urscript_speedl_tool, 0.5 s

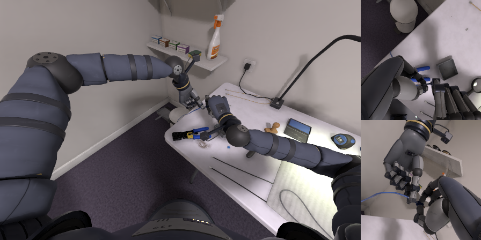R 128 388 419, -9 69 72, -24 -72 65, 1, tips 18 35 107, 18 56 108, 6 45 63, -10 43 56, -22 42 51. L 97 386 408, 69 59 -43, 23 -73 -65, 0, tips 17 -41 124, 18 -54 126, 6 -45 62, -10 -43 56, -22 -42 51. Base. Head 2 50. Camera 1323, 0 76 65, 100 0 0

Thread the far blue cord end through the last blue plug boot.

speedl(in_tool([0.017, 0.000, -0.001, 0.00, 0.00, 0.00]), a=5) # right
rq_move(255) # right
set_thumb([0.000, 0.000, 0.000]) # right
set_index([0.000, 0.000, 0.000]) # right
set_middle([0.000, 0.000, 0.000]) # right
set_ring([0.000, 0.000, 0.000]) # right
set_little([0.000, 0.000, 0.000]) # right
speedl(in_tool([0.000, 0.000, 0.000, 0.00, 0.00, 0.00]), a=5) # left
rq_move(255) # left
set_thumb([0.000, 0.000, 0.000]) # left
set_index([0.000, 0.000, 0.000]) # left
set_middle([0.000, 0.000, 0.000]) # left
set_ring([0.000, 0.000, 0.000]) # left
set_little([0.000, 0.000, 0.000]) # left
set_base([0.000, 0.000, 0.000])
set_head([0.00, 0.00])
